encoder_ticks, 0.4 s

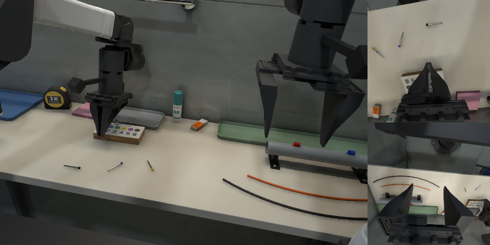R joints 8 0 102 79 89 8, 283 -260 200, -1 2 -100, 0 100 2, 75. L joints 21 65 42 85 86 19, 443 123 40, -21 1 -98, 4 100 0, 5. Camera -55 -148 382, 86 12 -49, 18 -98 7
2137,2049,3203,2945,3058,2134,75,2292,2783,2528,3011,3030,2260,5

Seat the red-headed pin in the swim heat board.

2137,2049,3203,2945,3058,2134,75,2296,2698,2664,2890,3060,2270,4
